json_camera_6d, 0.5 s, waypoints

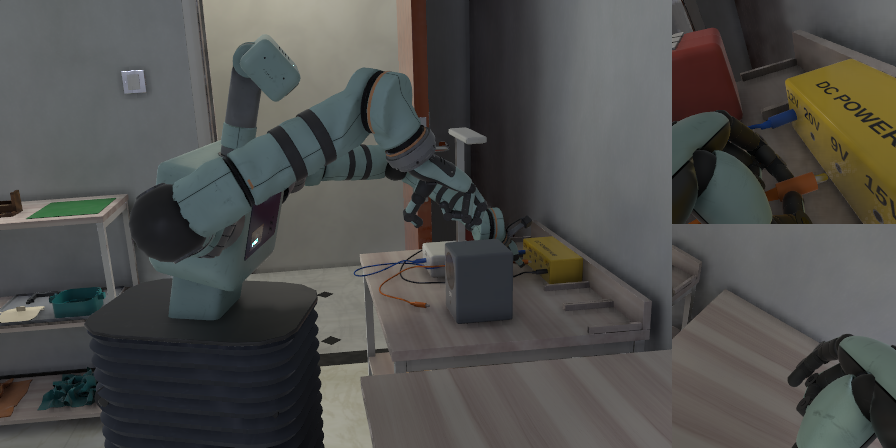R 145 4 891, -2 86 51, 100 6 -6, 37, tips 13 5 95, 13 74 96, 5 37 62. L 461 101 1643, 62 75 23, 5 25 -97, 2, tips 14 -26 91, 16 -44 92, 5 -37 53. Base. Camera 574, -6 -96 -26
{"right": {"position": [0.145, 0.004, 0.891], "rotation": [0.086, -0.505, 0.859, 0.996, 0.060, -0.064], "gripper": 0.037, "thumb": [0.013, 0.005, 0.095], "index": [0.013, 0.074, 0.096], "middle": [0.005, 0.037, 0.062]}, "left": {"position": [0.461, 0.101, 1.643], "rotation": [0.781, -0.613, -0.122, 0.049, 0.255, -0.966], "gripper": 0.002, "thumb": [0.014, -0.026, 0.091], "index": [0.016, -0.044, 0.092], "middle": [0.005, -0.037, 0.053]}, "base": [0.000, 0.000, 0.000]}

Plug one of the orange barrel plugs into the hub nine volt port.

{"right": {"position": [0.145, 0.004, 0.891], "rotation": [0.086, -0.506, 0.858, 0.996, 0.060, -0.064], "gripper": 0.037, "thumb": [0.013, 0.005, 0.095], "index": [0.013, 0.074, 0.096], "middle": [0.005, 0.037, 0.063]}, "left": {"position": [0.465, 0.102, 1.642], "rotation": [0.773, -0.631, -0.075, 0.107, 0.246, -0.963], "gripper": 0.000, "thumb": [0.015, -0.031, 0.089], "index": [0.017, -0.037, 0.088], "middle": [0.005, -0.038, 0.053]}, "base": [0.000, 0.000, 0.000]}
